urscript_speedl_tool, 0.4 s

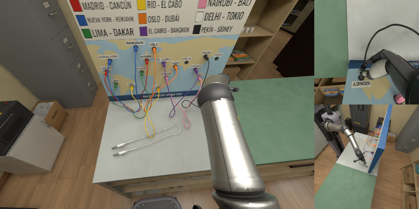R 345 520 576, 45 42 79, -48 86 -18, 4, tips 13 28 104, 13 50 106, 6 38 54, -9 36 48. Base. Head -6 49. Camera 609, 0 75 66, 100 0 0

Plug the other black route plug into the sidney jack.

speedl(in_tool([-0.005, -0.003, 0.005, 0.00, 0.00, 0.00]), a=5)
rq_move(255)
set_thumb([0.000, 0.003, 0.000])
set_index([0.000, -0.005, -0.003])
set_middle([0.000, 0.000, 0.000])
set_ring([0.000, 0.000, -0.003])
set_base([0.000, 0.000, 0.000])
set_head([0.00, 0.00])
